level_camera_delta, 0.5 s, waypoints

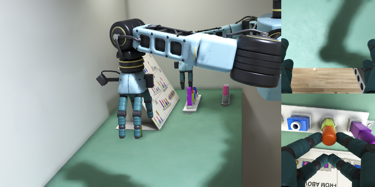R 177 486 1681, 0 100 0, -16 0 -99, 15, tips 19 -14 131, 19 17 131, -19 6 127, -19 -6 127. L -37 333 867, 0 100 0, 25 0 97, 112, tips 19 66 131, 19 -66 131, -19 -66 131, -19 66 131. Base. Camera 582, -2 29 96, 100 8 0

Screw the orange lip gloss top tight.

R515501515500641500485t500512495i500481492m500492496r500508496 L500500500500500500500 B500500500
